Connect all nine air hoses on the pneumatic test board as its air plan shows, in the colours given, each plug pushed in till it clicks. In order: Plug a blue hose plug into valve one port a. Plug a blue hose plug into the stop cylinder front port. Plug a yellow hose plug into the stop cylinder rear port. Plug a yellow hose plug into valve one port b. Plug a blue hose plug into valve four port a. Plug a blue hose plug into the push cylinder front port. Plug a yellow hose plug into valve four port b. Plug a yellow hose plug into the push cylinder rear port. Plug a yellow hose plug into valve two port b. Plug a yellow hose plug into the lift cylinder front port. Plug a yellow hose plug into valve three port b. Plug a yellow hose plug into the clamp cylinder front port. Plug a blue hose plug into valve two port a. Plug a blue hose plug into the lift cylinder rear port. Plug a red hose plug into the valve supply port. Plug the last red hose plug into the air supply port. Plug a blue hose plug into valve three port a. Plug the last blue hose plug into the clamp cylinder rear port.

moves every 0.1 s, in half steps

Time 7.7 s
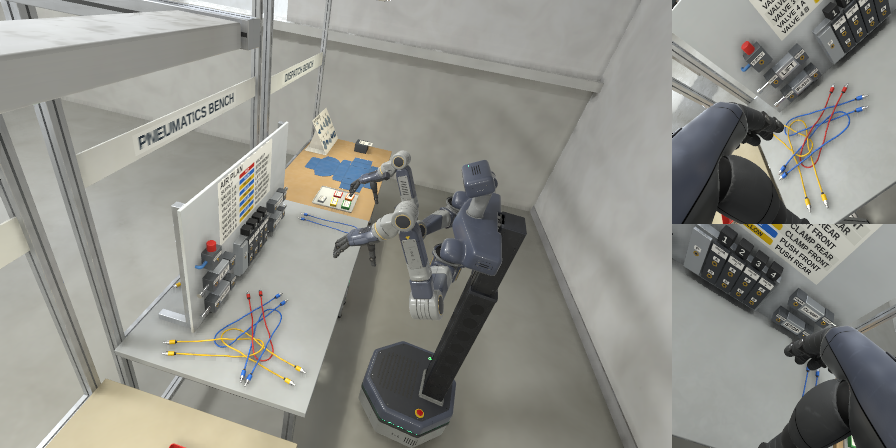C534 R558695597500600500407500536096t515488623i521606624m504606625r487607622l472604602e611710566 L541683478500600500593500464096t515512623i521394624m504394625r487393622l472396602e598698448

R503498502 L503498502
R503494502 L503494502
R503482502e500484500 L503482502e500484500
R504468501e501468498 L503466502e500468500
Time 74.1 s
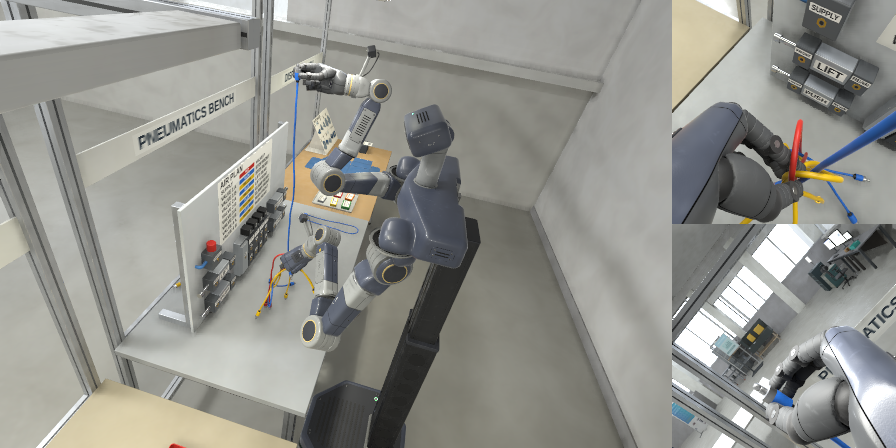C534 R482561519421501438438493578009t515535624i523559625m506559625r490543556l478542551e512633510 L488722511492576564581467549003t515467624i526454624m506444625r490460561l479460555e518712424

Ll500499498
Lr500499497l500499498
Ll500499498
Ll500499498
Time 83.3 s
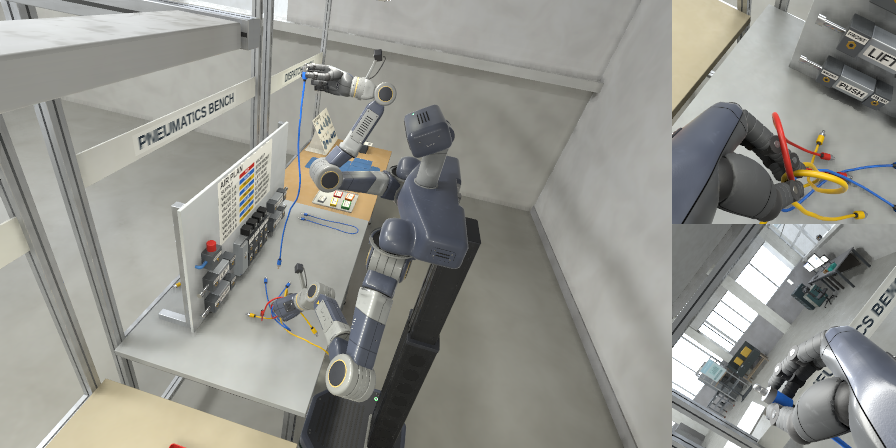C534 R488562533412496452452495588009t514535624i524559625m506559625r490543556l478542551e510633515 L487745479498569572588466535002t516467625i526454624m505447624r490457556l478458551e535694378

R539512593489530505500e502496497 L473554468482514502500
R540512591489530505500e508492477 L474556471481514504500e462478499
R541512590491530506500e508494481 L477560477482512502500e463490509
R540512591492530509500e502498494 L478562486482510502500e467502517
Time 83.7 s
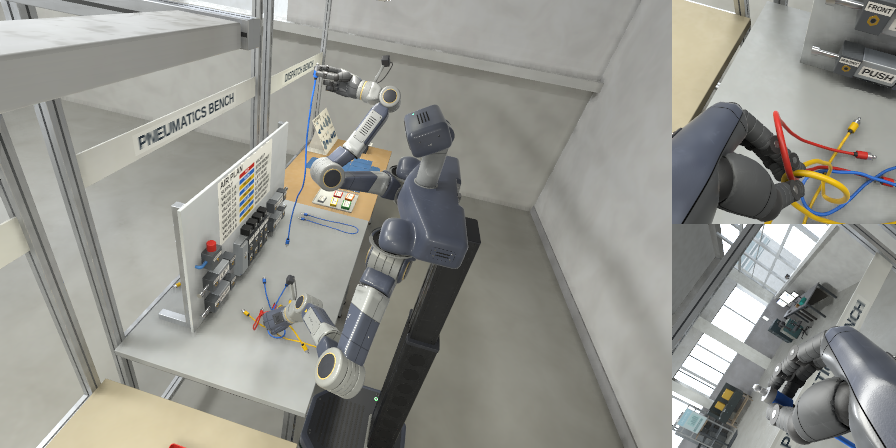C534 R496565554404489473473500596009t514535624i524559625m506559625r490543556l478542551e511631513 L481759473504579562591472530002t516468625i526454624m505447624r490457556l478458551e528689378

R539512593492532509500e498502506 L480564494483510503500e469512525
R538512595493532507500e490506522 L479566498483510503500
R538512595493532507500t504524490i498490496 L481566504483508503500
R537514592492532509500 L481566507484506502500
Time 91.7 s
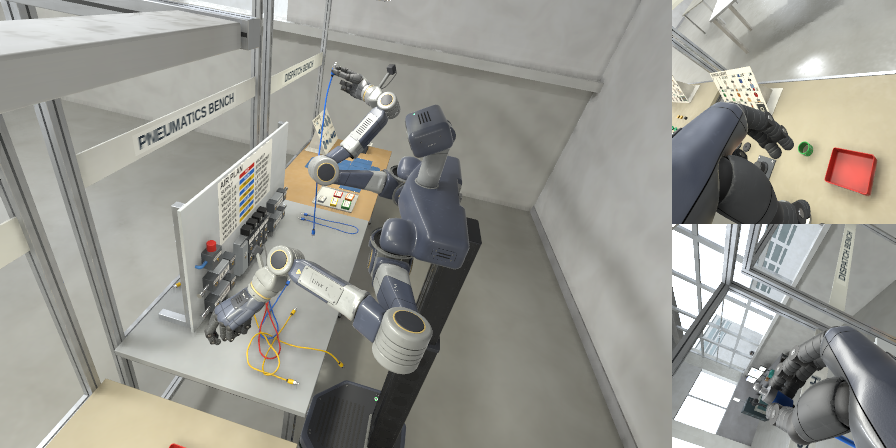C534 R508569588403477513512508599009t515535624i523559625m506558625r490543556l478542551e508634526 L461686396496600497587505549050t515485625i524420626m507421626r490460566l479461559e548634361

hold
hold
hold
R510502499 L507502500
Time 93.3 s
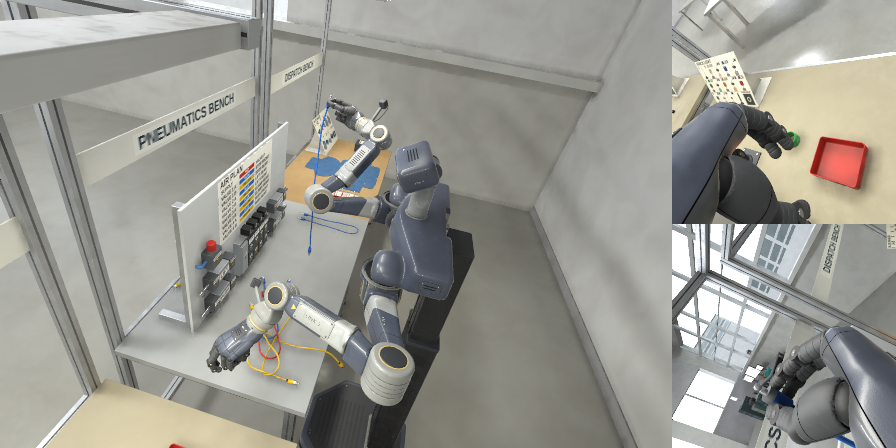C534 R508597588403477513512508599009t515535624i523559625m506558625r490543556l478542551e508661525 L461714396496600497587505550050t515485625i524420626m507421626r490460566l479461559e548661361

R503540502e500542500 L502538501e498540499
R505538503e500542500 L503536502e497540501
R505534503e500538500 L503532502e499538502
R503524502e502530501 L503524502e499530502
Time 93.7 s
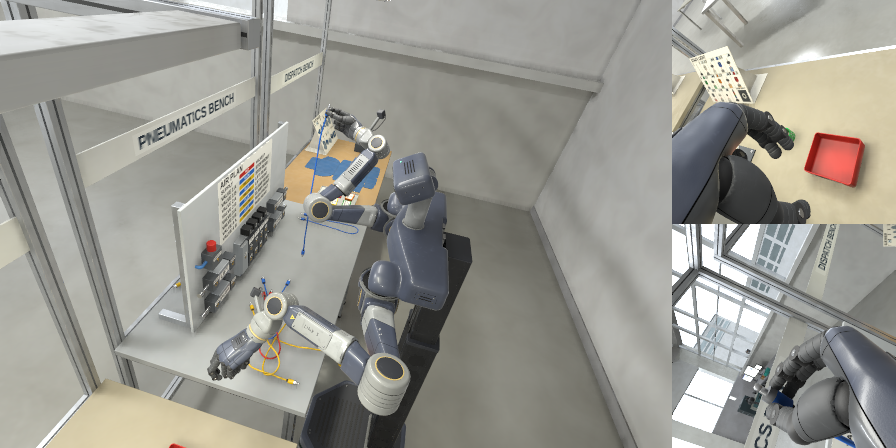C534 R508606588403478513512508599009t515535624i523559625m506558625r490543556l478542551e508670525 L461723396496600497587505550050t515485625i524420626m507421626r490460566l479461559e548670361

R503510502
hold
hold
hold
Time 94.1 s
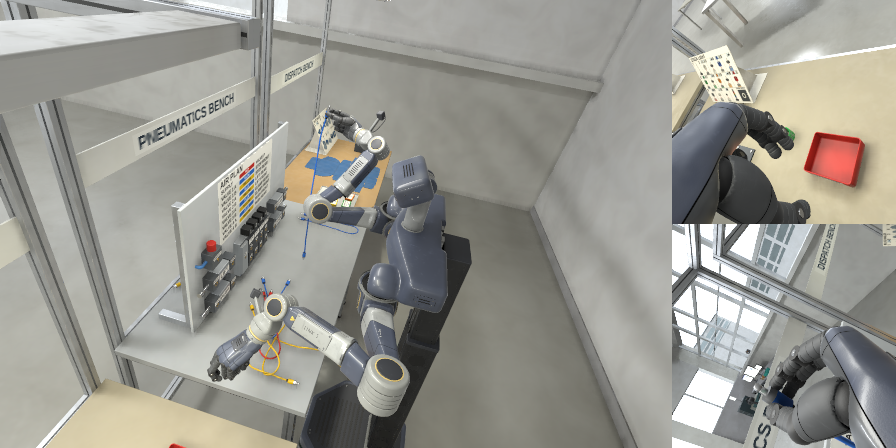C534 R508607588403477513512508599009t515535624i523559625m506558625r490543556l478542551e508671526 L461723396496600497587505550050t515485625i524420626m507421626r490460566l479461559e548671361

hold
hold
hold
hold
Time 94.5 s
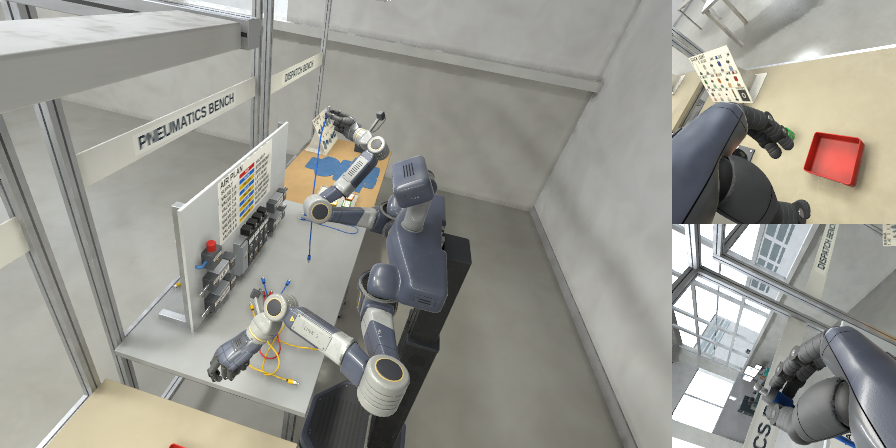C534 R508607588403477513512508599009t515535624i523559625m506558625r490543556l478542551e508672526 L461723396496600497587505550050t515485625i524420626m507421626r490460566l479461559e548671361

hold
Rt502523491m500489495
hold
hold
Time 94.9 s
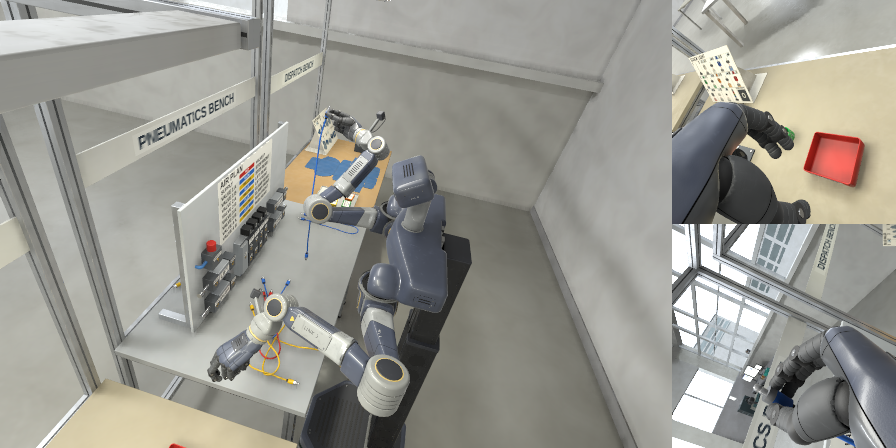C534 R508607588403477513512508599009t514535624i523559625m507559625r490543556l478542551e508672526 L461723396496600497587505550050t515485625i524420626m507421626r490460566l479461559e548671361

hold
hold
hold
hold
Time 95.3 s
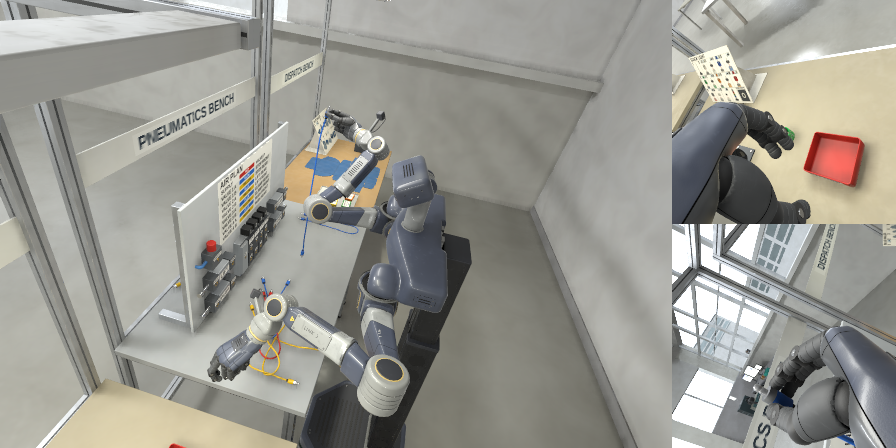C534 R508607588403477513512508599009t514535624i523559625m507559625r490543556l478542551e508672526 L461723396496600497587505550050t515485625i524420626m507421626r490460566l479461559e548671361

hold
hold
hold
hold
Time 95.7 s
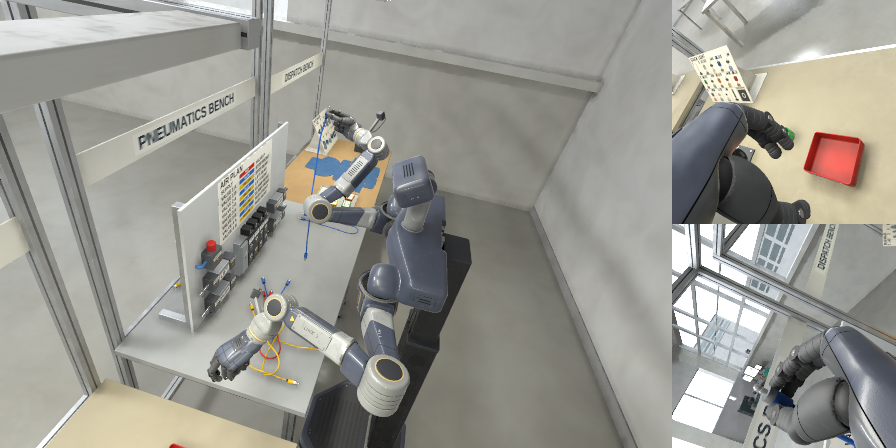C534 R508607588403477513512508599009t514535624i523559625m507559625r490543556l478542551e508672526 L461723396496600497587505550050t515485625i524420626m507421626r490460566l479461559e548671361

Ri499489496
hold
hold
hold
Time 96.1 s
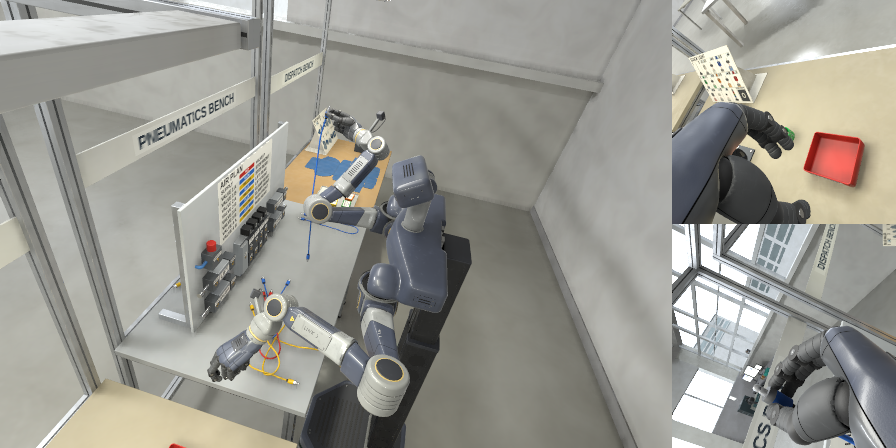C534 R508607588403477513512508599009t514535624i524559625m507559625r490543556l478542551e508672526 L461723396496600497587505550050t515485625i524420626m507421626r490460566l479461559e548671361

hold
hold
hold
R519506522506508492500
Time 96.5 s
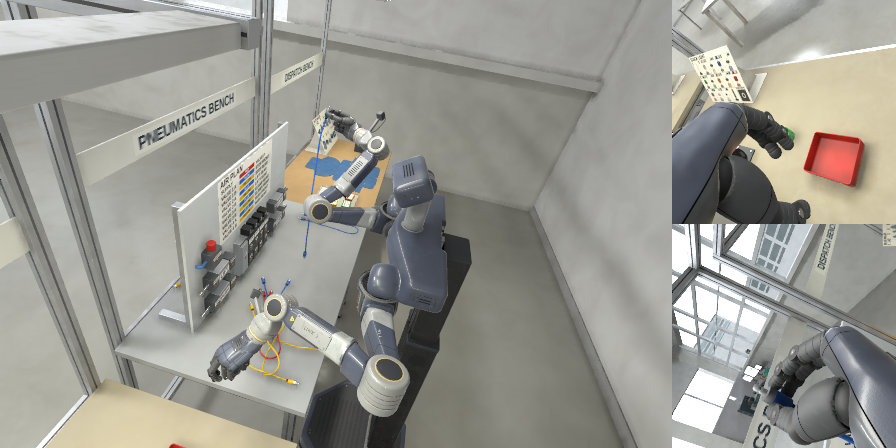C534 R508607589403478514512507599009t514535624i524559625m507559625r490543556l478542551e508672526 L461723396496600497587505550050t515485625i524420626m507421626r490460566l479461559e548671361

R532514543512516482500
R536518550514520476500 L503498502
R535520552512522474500
R535518549511522476500
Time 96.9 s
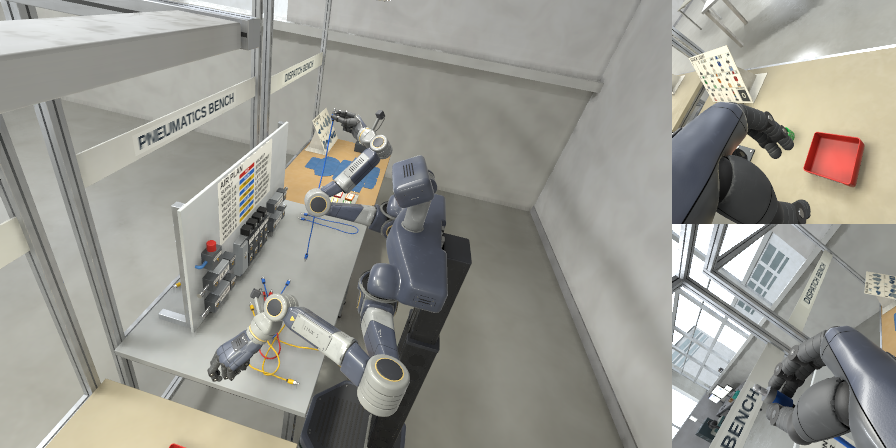C534 R515612600404494527528494596009t514535624i524559625m507559625r490543556l478542551e507671536 L461723396496600497587505550050t515485625i524420626m507421626r490460566l479461559e548671361

R532516545511522476500t503524491i498490496m498488494
R531516544509522475500
R531518544508524474500
R531520544508524474500
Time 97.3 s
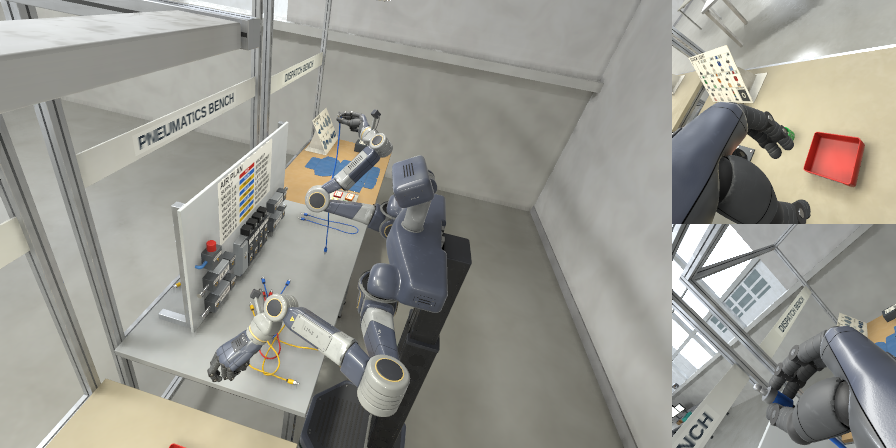C534 R522616610410510543541480589009t514535624i523559625m505558625r490543556l478542551e507673546 L461724396496600497587505550050t515485625i524420626m507421626r490460566l479461559e548672361

R528522540507522476500
R523532530507522476500
R519544515507522476500
R507562493507518476500
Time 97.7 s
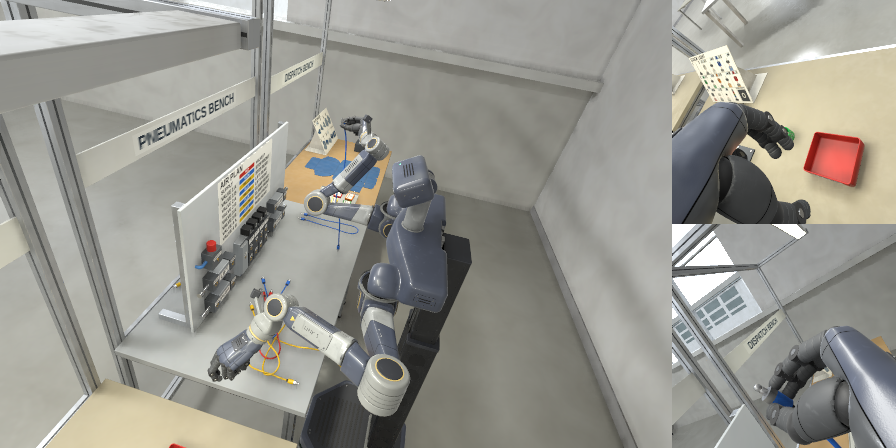C534 R526625616422523558550467580009t514535624i523559625m505559625r490543556l478542551e507681553 L461723396496600497587505550050t515485625i524420626m507421626r490460566l479461559e548672361

R497576472505514477500
R487580455505508482500
R483578446504502486500
R481576442505500489500
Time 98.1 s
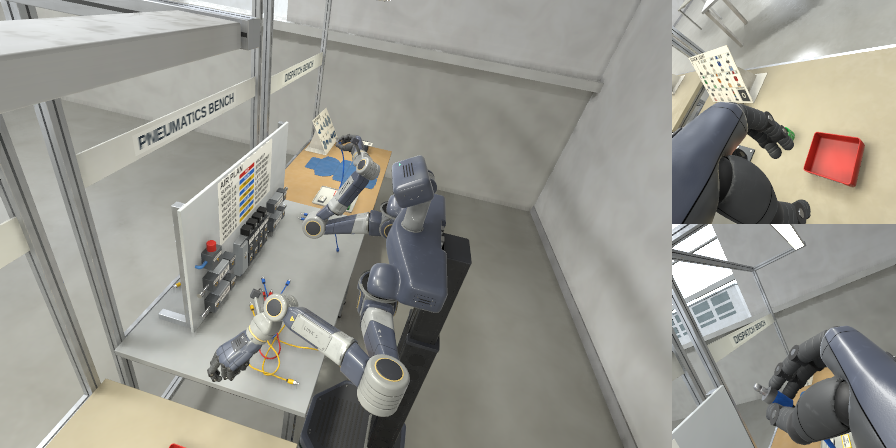C534 R523643605429530563549457576009t514535624i523559625m505558625r490543556l478542551e508703547 L461724396496600497587505550050t515485625i524420626m507421626r490460566l479461559e548672361

R481576442504500491500
R480576443502500489500
R482576445502500489500
R480576443504498491500
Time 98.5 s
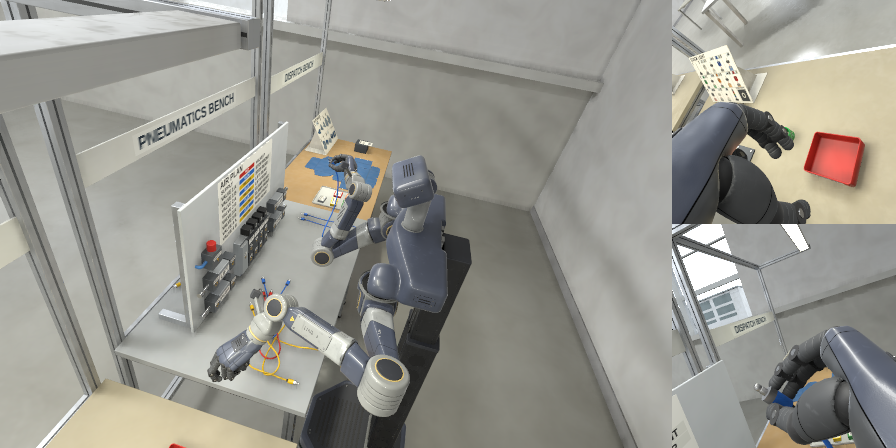C534 R519658594431533564547452574009t514535624i523559625m505558625r490543556l478542551e519728537 L461723396496600497587505550050t515485625i524420626m507421626r490460566l479461559e548671361

R480576443504498491500
R480576443502500489500
R479576445503500488500
R479576445505500489500
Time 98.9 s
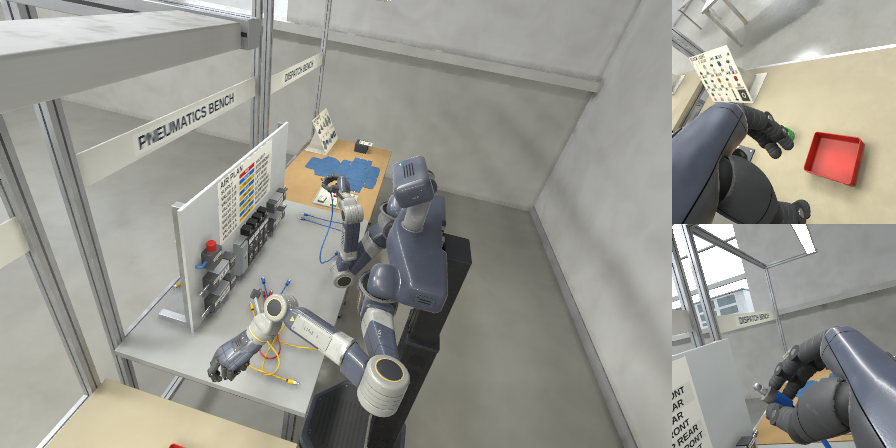C534 R513677579434536566542445572009t515535624i524559625m505558625r490543556l478542551e541749532 L461723396496600497587505550050t515485625i524420626m507421626r490460566l479461559e548671361

R480576443504500491500
R478576442502500489500
R478576442502500489500
R478576442504500491500
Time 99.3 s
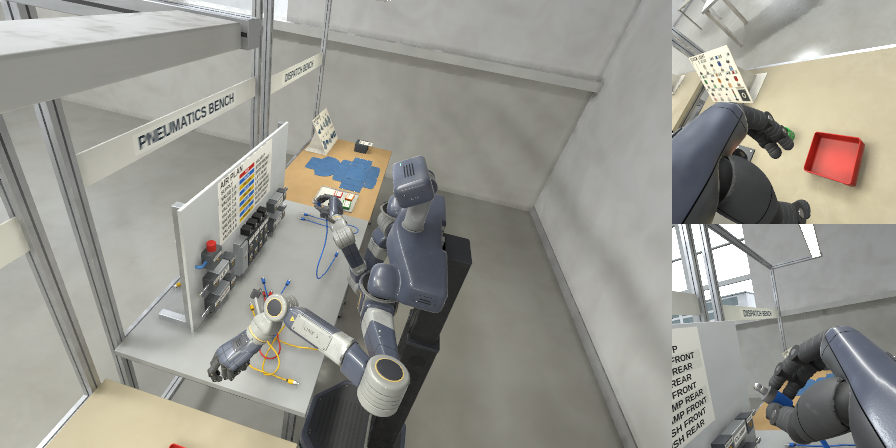C534 R508694566436538567538440570009t515535624i524559625m505558625r490543556l478542551e562758533 L461723396496600497587505550050t515485625i524420626m507421626r490460566l479461559e548671361

R479576445504500491500
R475578450501502491500
R469578456496502492500
R462580467488502492500
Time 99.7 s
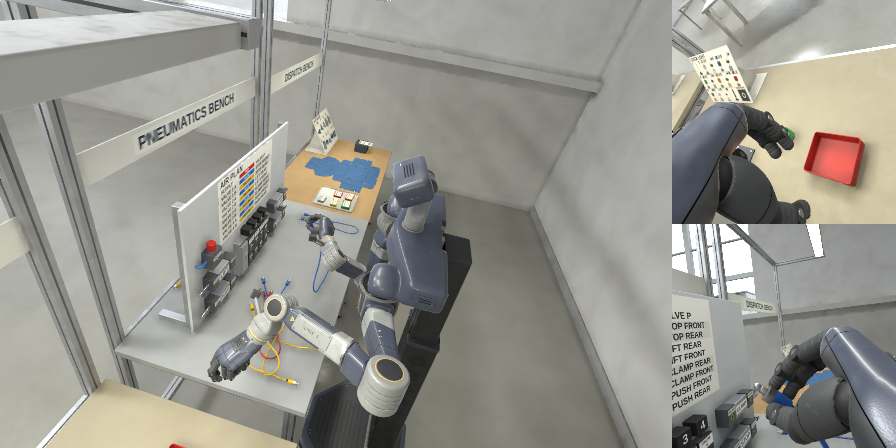C534 R503709556439541568536438569009t515535624i524559625m505558625r490543556l478542551e570760535 L461723396496600497587505550050t515485625i524420626m507421626r490460566l479461559e548672361

R457578481481500492500
R454568501474500495500
R454556515469502496500
R457546525466500497500
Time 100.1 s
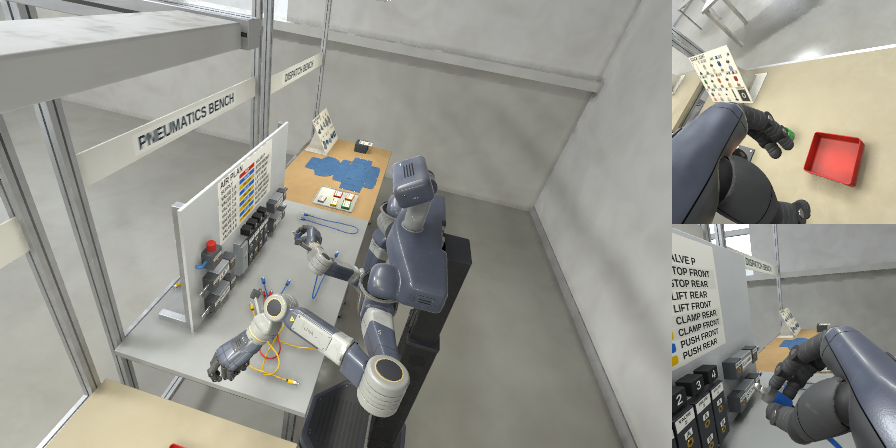C534 R491726555442556559535452580009t515535624i524559625m505558625r490543556l478542551e566759533 L461724396496600497587505550050t515485625i524420626m507421626r490460566l479461559e548672361

R458542530466498497500
R459538533466498497500
R459538533467498495500
R457538532467498495500
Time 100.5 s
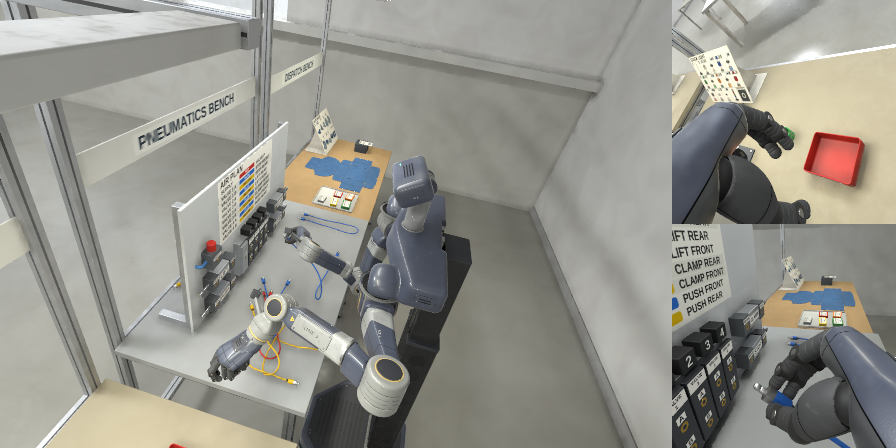C534 R481736562444571542533472590009t515535624i524559625m505558625r490543556l478542551e560758532 L461723396496600497587505550050t515485625i524420626m507421626r490460566l479461559e548671361

R458538535467498495500t501524491i498489496m500489495
R458538535467496495500
R458540535467494495500
R458540535466492494500
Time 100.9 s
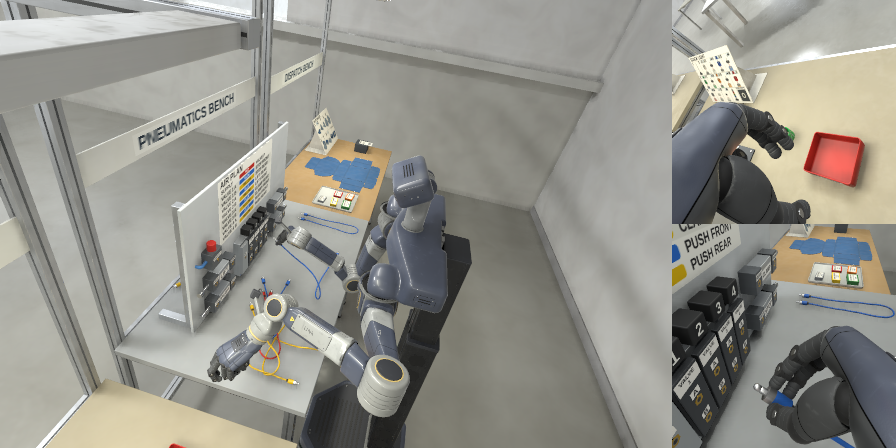C534 R471745568446581521529495596009t514535624i523559625m505559625r490543556l478542551e553755533 L461724396496600497587505550050t515485625i524420626m507421626r490460566l479461559e548672361

R457542536467492492500
R452548536469492492500
R449556533471492490500
R451566527479494488500
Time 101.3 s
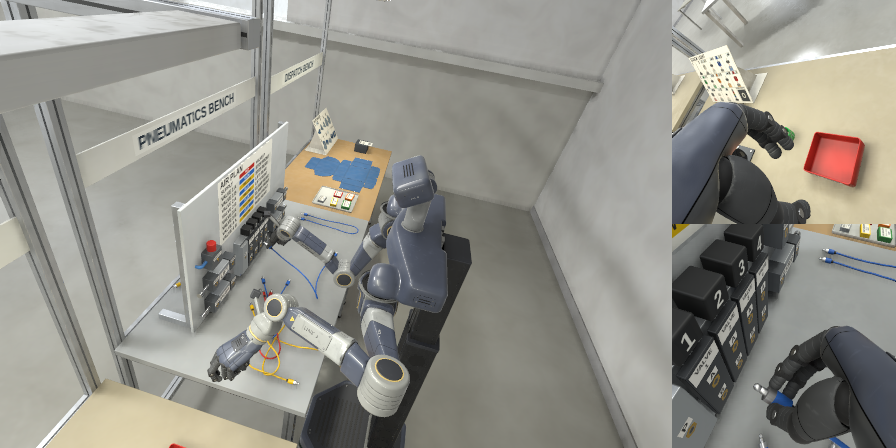C534 R460757574451587498524515596009t514535624i523559625m505559625r490543556l478542551e545751535 L461723396496600497587505550050t515485625i524420626m507421626r490460566l479461559e548672361

R455572521489496488500
R464562515495496489500
R476544508497498493500
R489524505
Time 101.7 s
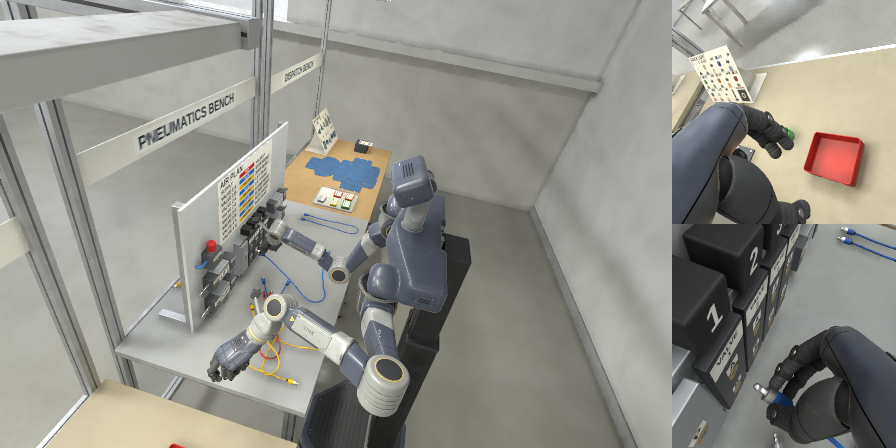C534 R453769576457590494523518596009t514535624i523559625m505559625r490543556l478542551e540748536 L461724396496600497587505550050t515485625i524420626m507421626r490460566l479461559e548672361

R501506503501500498500
R503498502
hold
hold
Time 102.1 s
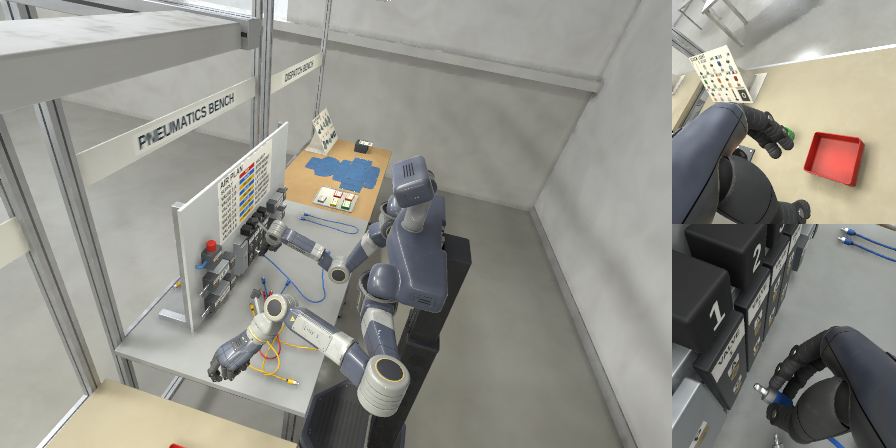C534 R453770576458591494524517596009t514535624i523559625m505559625r490543556l478542551e539748536 L461723396496600497587505550050t515485625i524420626m507421626r490460566l479461559e548672361

R491496511496496488500
R478492519494494477500
R476492518497496483500
R481496511499500494500
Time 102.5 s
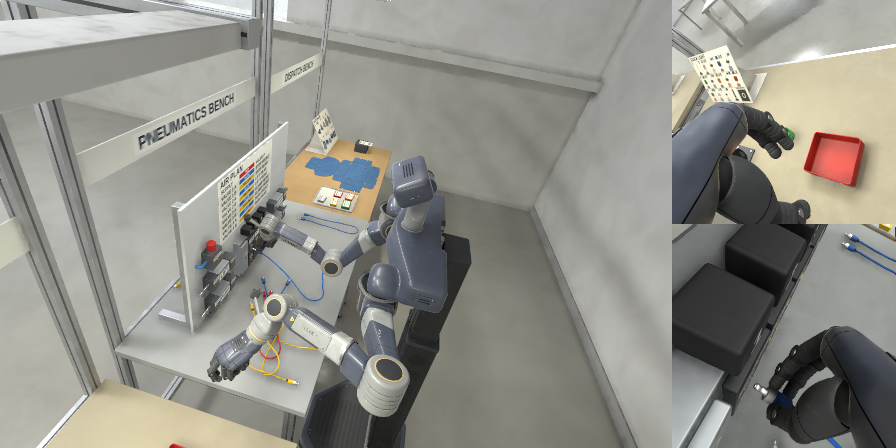C534 R448769579469595491523517596009t514535624i523559625m505559625r490543556l478542551e531742539 L461724396496600497587505550050t515485625i524420626m507421626r490460566l479461559e548672361

R487498506
R492496504
hold
hold
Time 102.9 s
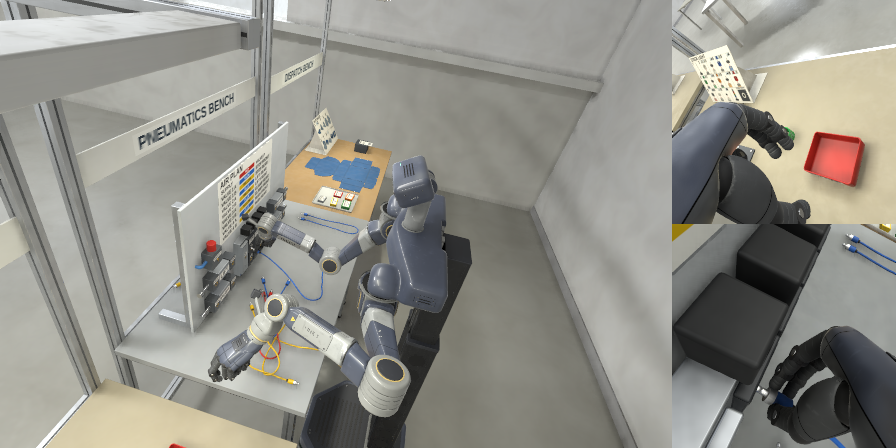C534 R447769580469595490524517596009t513535624i523559625m505559625r490543556l478542551e529740539 L461723396496600497587505550050t515485625i524420626m507421626r490460566l479461559e548672361

R497498501
hold
hold
R506496499
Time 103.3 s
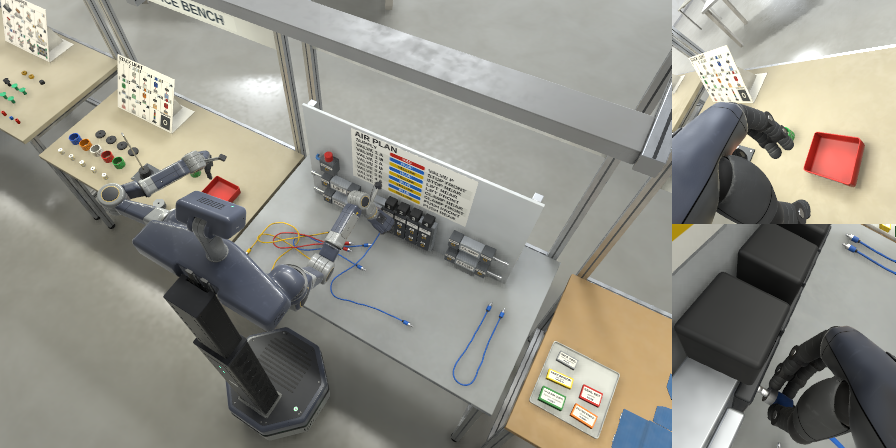C557 R523944535501595532583517447009t513535624i523559625m505559625r490543556l478542551e458915470 L344898580498600505520505402050t515485625i524420626m507421626r490460566l479461559e283847508

R494496490
hold
R497498495
R500496500
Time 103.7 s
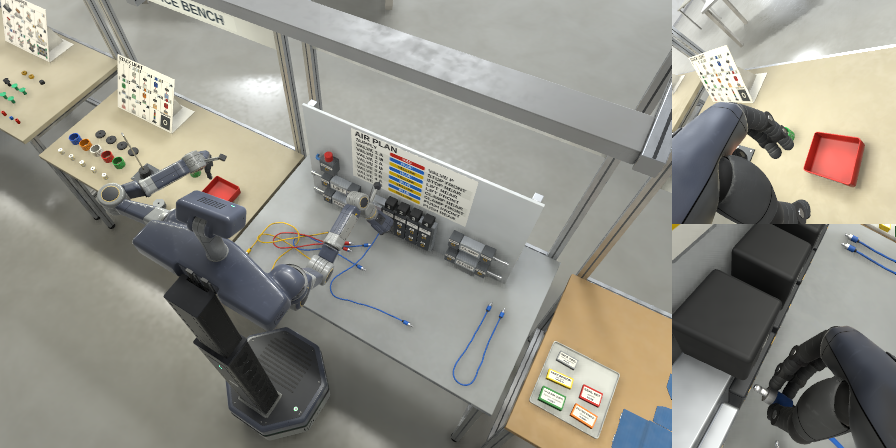C557 R522944534501594533583517448009t513535624i523559625m505559625r490543556l478542551e457916469 L344899580498600505520505402050t515485625i524420626m507421626r490460566l479461559e283847508

R504498501
R505498503
R507498506
hold
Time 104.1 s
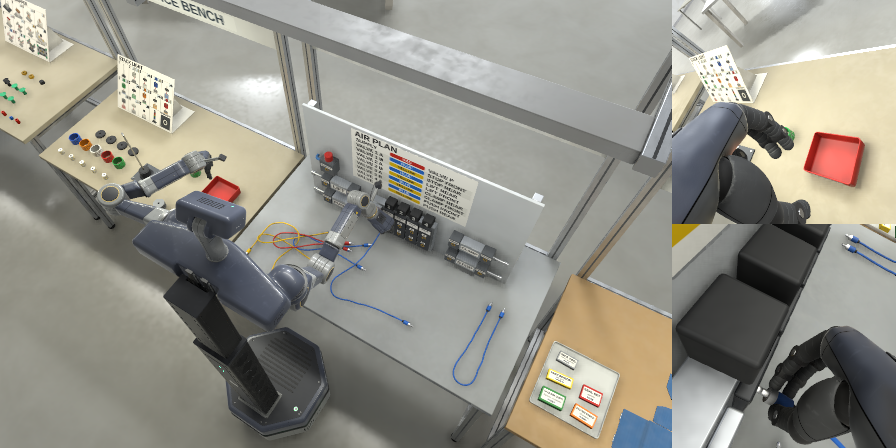C557 R523944535501595532583517447009t512535624i523559625m505559625r490543556l478542551e458915470 L344898580498600505520505402050t515485625i524420626m507421626r490460566l479461559e283847508

hold
hold
R499498498t505524491m500487494
R494498492
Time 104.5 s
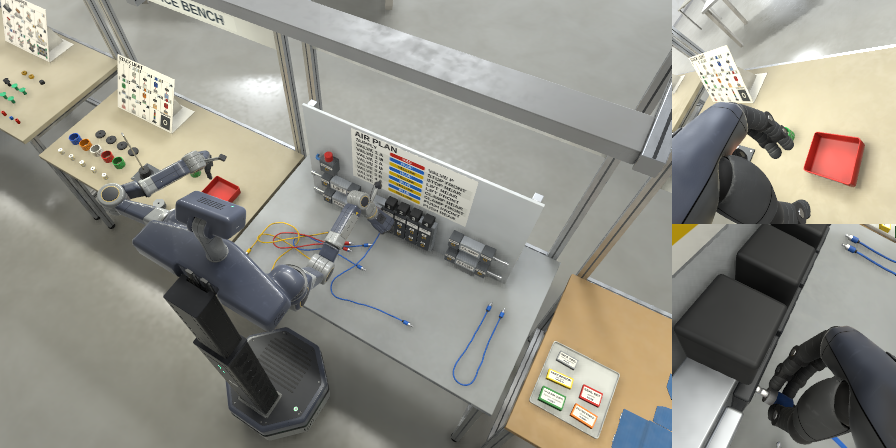C557 R522943535501595533583517447009t513535624i523559625m505559625r490543556l478542551e458915470 L344899580498600505520505402050t515485625i524420626m507421626r490460566l479461559e283847508

R496504491
R502508492
R505504497
R504500501
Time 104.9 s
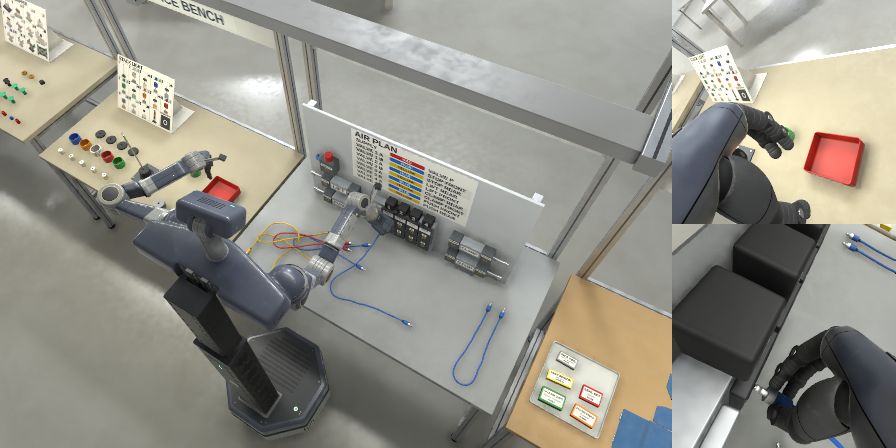C557 R522945534501594533583517448009t514535624i523559625m505559625r490543556l478542551e458916469 L344899580498600505520505402050t515485625i524420626m507421626r490460566l479461559e283847508

R505498503
R507498506
hold
hold
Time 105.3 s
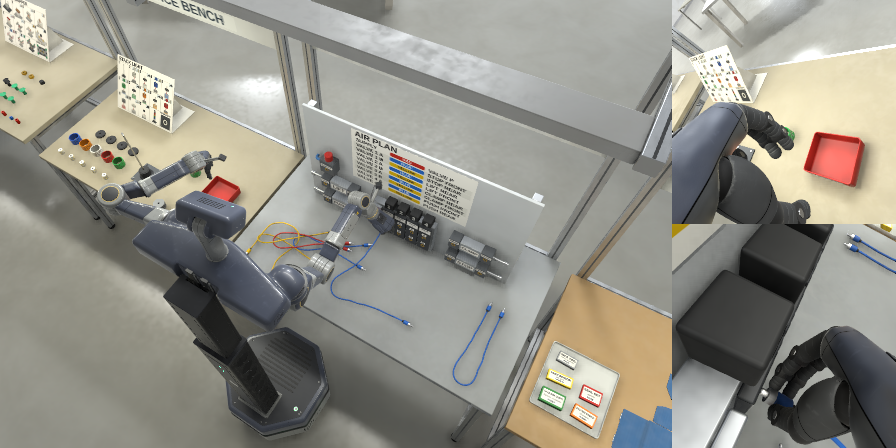C557 R523945535501595532583517447009t513535624i523559625m505559625r490543556l478542551e458915470 L344898580498600505520505402050t515485625i524420626m507421626r490460566l479461559e283847508

hold
R504494501
R504492501
R504488501
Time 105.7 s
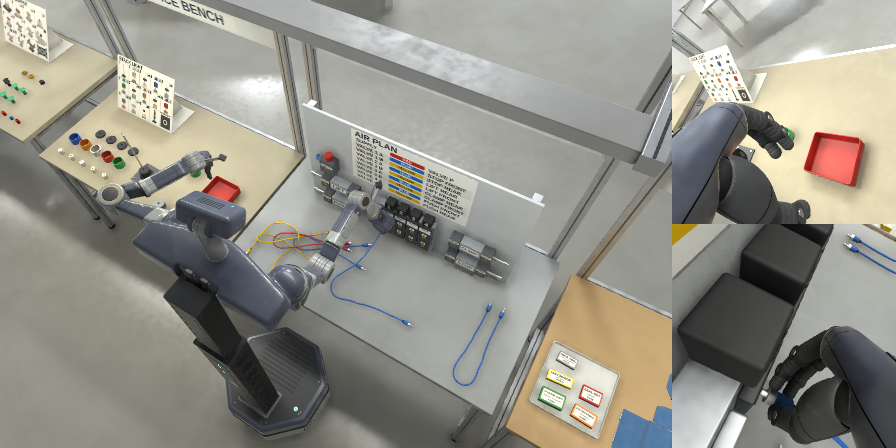C557 R523944535501595532583517447009t513535624i523559625m505559625r490543556l478542551e459915470 L344899580498600505520505402050t515485625i524420626m507421626r490460566l479461559e283847508

R504486501
R506486502
R506488502
R508490508
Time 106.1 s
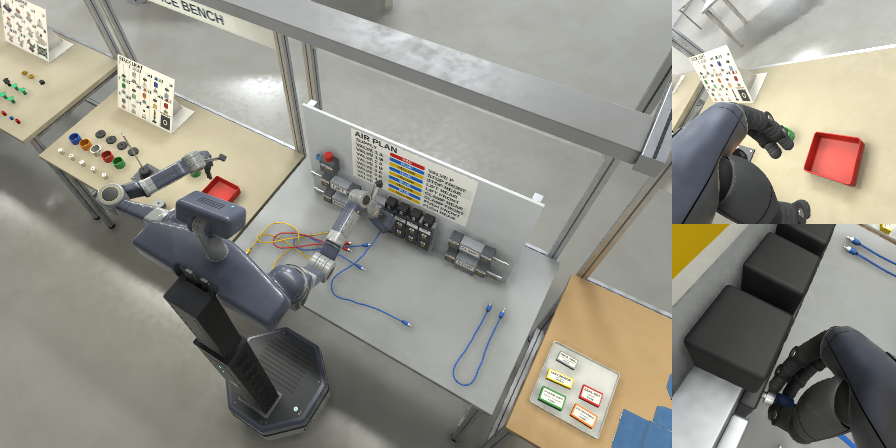C557 R524943536501595532583517447008t513535624i523557624m505559625r490543556l478542551e459914471 L344898580498600505520505402050t515485625i524420626m507421626r490460566l479461559e283847508

R509494513
R508496508t506524490i499493497m501487493
hold
R505496505
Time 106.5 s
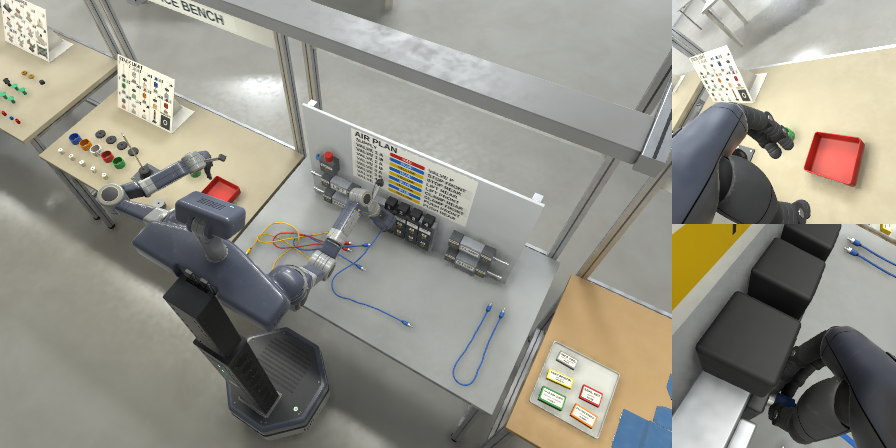C557 R524942536500595532583517447007t512535624i523556624m507559625r490543556l478542551e460912472 L344898580498600505520505402050t515485625i524420626m507421626r490460566l479461559e283847508

hold
Rt505518493i499495498m499490495
R502498501t502506499i500498500m499496499
R499500496t500499500i500501500m500501500
R493504488507500496500t500498500i500502500m500502500
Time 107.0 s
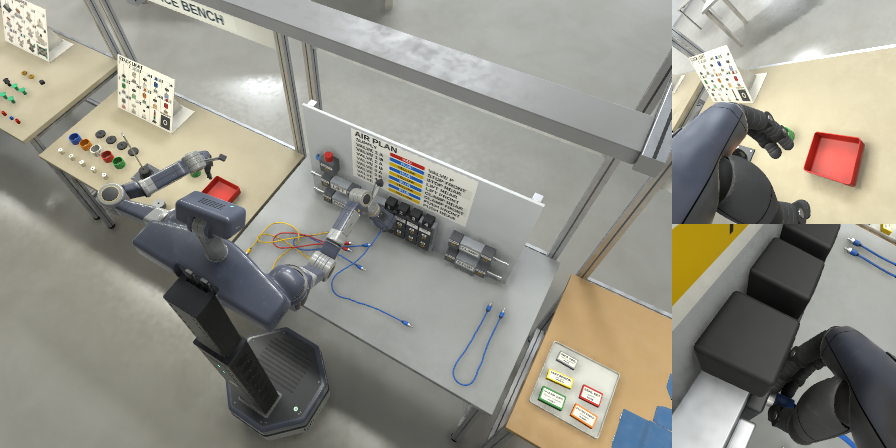C557 R524942536501595533583517447009t512534625i523556624m506560625r490543556l478542551e459913471 L344899580498600505520505402050t515485625i524420626m507421626r490460566l479461559e283847508

R487506480512502493500t500498500i500504500m500503500
R484508475512504493500t500497500i500504500m500504500
R486508475512504493500t501493500i500509501m500505500r500498504l500498503
R492506485t502495500i501509501r500499504l500499503
